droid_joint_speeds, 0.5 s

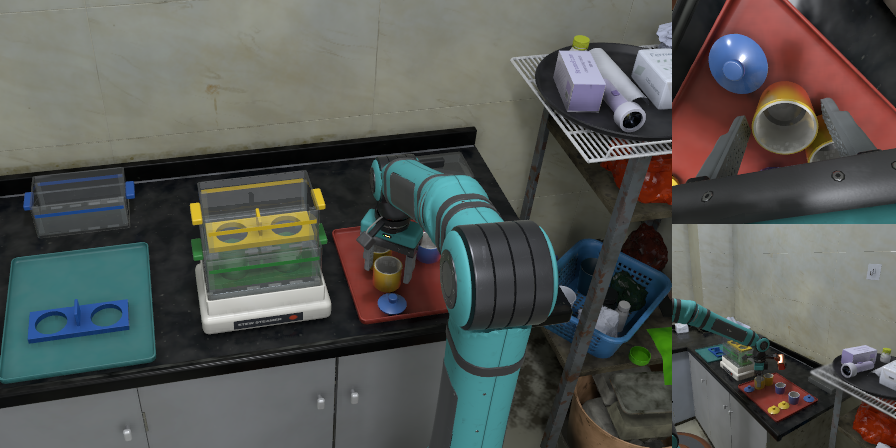R joints -19 -4 124 0 60 34, 537 161 776, 0 0 -100, 26 97 0, 72. Base. Camera -653 77 1893, 75 12 -65, 18 -98 2

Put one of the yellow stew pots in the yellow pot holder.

[0.00, 0.00, 0.00, 0.00, 0.01, 0.00, 0.59, 0.000, 0.000, 0.000]
